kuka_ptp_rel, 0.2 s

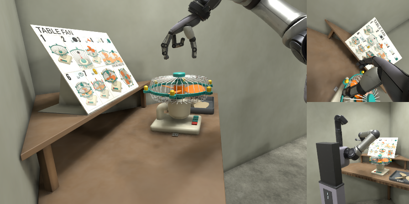R joints 143 40 65 119 -86 -72 75, 449 -48 1072, -1 0 -100, 100 0 -1, 70, tips 13 -2 104, 20 80 105, 6 81 105, -9 34 55. Torso joints 714. Base. Camera 349 541 1096, 30 -92 -27, -95 -30 -4

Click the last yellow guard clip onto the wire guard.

PTP_REL {A1 0.36, A2 -0.36, A3 0.15, A4 0.50, A5 0.30, A6 -0.06, A7 0.76}
GRIP(70.2)
